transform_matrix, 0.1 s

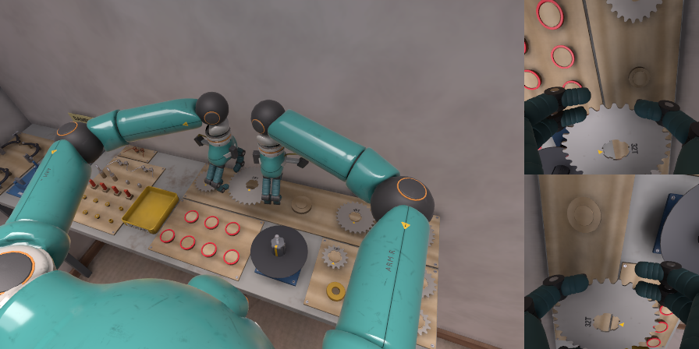R 471 1 124, -1 0 -100, -98 -17 1, 45, tips 0 -32 130, 12 30 131, -12 31 131. L 474 137 121, -1 1 -100, 98 -19 -1, 44, tips 0 31 130, 12 -28 129, -12 -33 131. Base. Camera 12 -206 749, 59 31 -74, 36 -93 -10
right matrix: 0.173 -0.985 -0.006 0.471 -0.985 -0.173 -0.003 0.001 0.002 0.006 -1.000 0.124; gripper: 0.045; thumb: 0.000 -0.032 0.130; index: 0.012 0.030 0.131; middle: -0.012 0.031 0.131
left matrix: 0.195 0.981 -0.005 0.474 0.981 -0.195 0.009 0.137 0.007 -0.007 -1.000 0.121; gripper: 0.044; thumb: 0.000 0.031 0.130; index: 0.012 -0.028 0.129; middle: -0.012 -0.033 0.131
base: 0.000 0.000 0.000

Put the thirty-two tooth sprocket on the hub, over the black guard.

right matrix: 0.178 -0.984 -0.015 0.436 -0.984 -0.178 0.002 -0.026 -0.005 0.014 -1.000 0.146; gripper: 0.030; thumb: 0.000 -0.028 0.128; index: 0.012 0.027 0.130; middle: -0.012 0.026 0.129
left matrix: 0.203 0.979 -0.014 0.439 0.979 -0.204 0.000 0.102 -0.003 -0.014 -1.000 0.143; gripper: 0.027; thumb: 0.000 0.024 0.127; index: 0.012 -0.024 0.128; middle: -0.012 -0.024 0.128
